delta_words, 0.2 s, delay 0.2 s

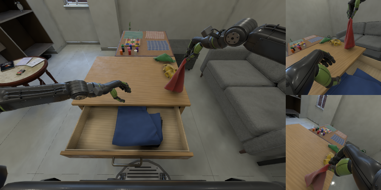R 233 292 504, -27 95 16, -15 -21 97, 0, tips 15 36 125, 22 51 126, 5 51 127, -13 47 122, -27 49 109. L -92 435 359, 54 84 -2, -42 25 -87, 46, tips 15 -16 124, 21 -77 125, 4 -78 126, -12 -77 122, -28 -80 109. Base. Head 0 50. Camera 1334, 0 77 64, 100 0 0

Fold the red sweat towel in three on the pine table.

R left 1 up 24 away 1 ccw 1 tipleft 1 close 1t505540480i496478489m500487493r500501500l500500500 L right 0 open 1t500500500i500500500m499501500r500500500l500501500 B500500500
